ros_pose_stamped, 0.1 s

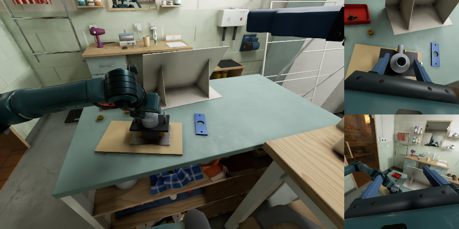R 361 -92 438, 63 78 -7, 75 -58 32, 110. L 500 149 138, 66 -1 -75, 0 -100 2, 64. Base. Camera 115 12 436, 77 11 -62, 14 -99 0
right_pose: {position: {x: 0.3607, y: -0.0925, z: 0.4377}, orientation: {x: -0.599, y: -0.420, z: -0.655, w: 0.190}}
right_gripper: {position: 0.1100}
left_pose: {position: {x: 0.5001, y: 0.1489, z: 0.1378}, orientation: {x: 0.936, y: 0.002, z: 0.351, w: 0.008}}
left_gripper: {position: 0.0636}
base: {forward: 0.0000, left: 0.0000, turn_left: 0.000}

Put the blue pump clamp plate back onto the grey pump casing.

right_pose: {position: {x: 0.3606, y: -0.0926, z: 0.4376}, orientation: {x: -0.599, y: -0.420, z: -0.655, w: 0.190}}
left_pose: {position: {x: 0.5032, y: 0.1413, z: 0.1678}, orientation: {x: 0.936, y: 0.002, z: 0.351, w: 0.008}}
